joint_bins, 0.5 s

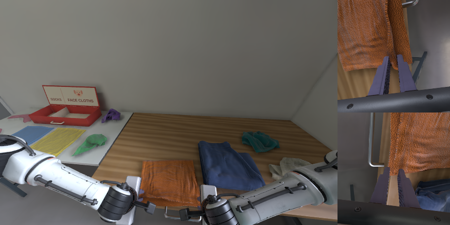R joints 79 29 -121 126 35 -77 24, 372 -110 801, 42 0 -91, 91 -1 42, 18. L joints 79 40 -121 129 31 -73 17, 379 156 802, 42 0 -91, -91 0 -42, 16. Torso joints 395. Base. Head 5 32. Camera 159 8 1386, 84 8 -53, 9 -100 0

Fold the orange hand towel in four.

134 130 131 129 156 137 119 36 133 131 132 129 157 134 116 38 128 128 128 128 128 128
